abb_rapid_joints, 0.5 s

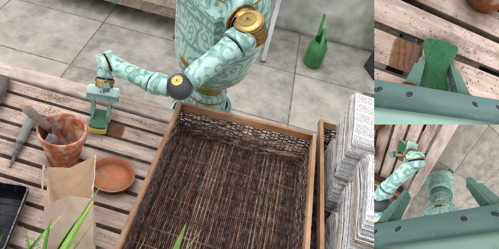R joints 139 17 -100 81 -95 122 -158, 471 -62 437, 0 0 -100, 0 -100 0, 110. L joints 69 9 -80 75 76 -124 -20, 564 106 27, 29 41 -86, 81 -58 0, 42. Torso joints 280. Camera 1096 1272 1217, -46 -58 -67, -85 51 15
T_ROB_R: MoveAbsJ [138.8,16.7,-99.8,80.7,-95.4,121.6,-158.4], vmax, fine, tool0;
T_ROB_R: g_MoveTo 110.0;
T_ROB_L: MoveAbsJ [69.0,9.5,-80.1,74.5,76.1,-124.4,-20.1], vmax, fine, tool0;
T_ROB_L: g_MoveTo 42.4;
Set_torso [279.7];

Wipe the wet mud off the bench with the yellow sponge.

T_ROB_R: MoveAbsJ [138.8,16.6,-99.8,80.6,-95.4,121.6,-158.4], vmax, fine, tool0;
T_ROB_L: MoveAbsJ [64.7,24.8,-81.2,97.5,81.2,-132.4,-8.8], vmax, fine, tool0;
T_ROB_L: g_MoveTo 40.3;
